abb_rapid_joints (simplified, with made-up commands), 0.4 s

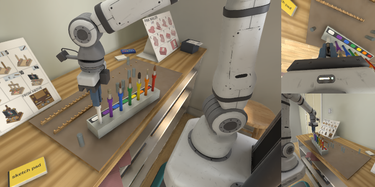R joints -29 6 113 0 61 6, 430 204 160, 0 0 -100, 39 -92 0, 12. Torso joints 345. Base. Camera 111 499 502, 38 -71 -59, -86 -50 5
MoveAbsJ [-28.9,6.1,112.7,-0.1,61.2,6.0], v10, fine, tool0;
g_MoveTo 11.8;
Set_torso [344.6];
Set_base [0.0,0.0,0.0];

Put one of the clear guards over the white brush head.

MoveAbsJ [-28.9,6.0,112.7,-0.1,61.3,6.0], v10, fine, tool0;
g_MoveTo 23.8;
Set_base [0.1,0.0,0.0];
